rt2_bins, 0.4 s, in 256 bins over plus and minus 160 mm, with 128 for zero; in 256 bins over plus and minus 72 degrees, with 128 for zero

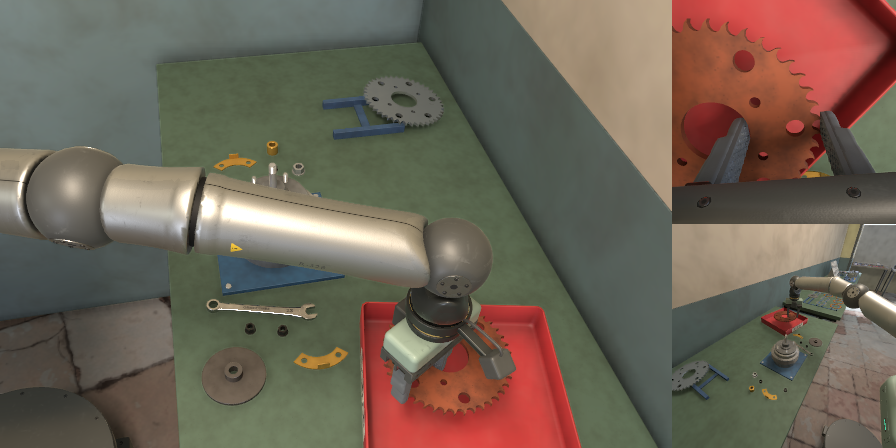R 705 -304 86, 0 0 -100, -87 -49 0, 57. Camera 487 -669 777, 18 66 -73, 97 -22 4

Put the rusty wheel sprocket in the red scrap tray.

0 128 128 94 128 128 128 147
